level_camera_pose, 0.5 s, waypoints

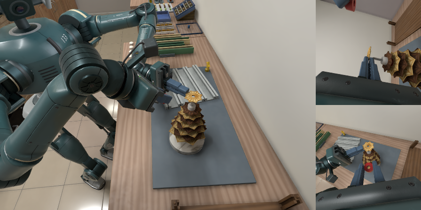R 0 301 312, 57 70 43, 61 -1 -79, 23. L 69 372 402, 78 0 -63, 0 100 -1, 3. Base. Camera 635, -3 73 68, 100 4 0
R500575328557570543561499421023 L517593350578500437500600499003 B500500500

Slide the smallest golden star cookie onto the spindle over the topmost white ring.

R500575328557570543561499421020 L518596352578500437500600499006
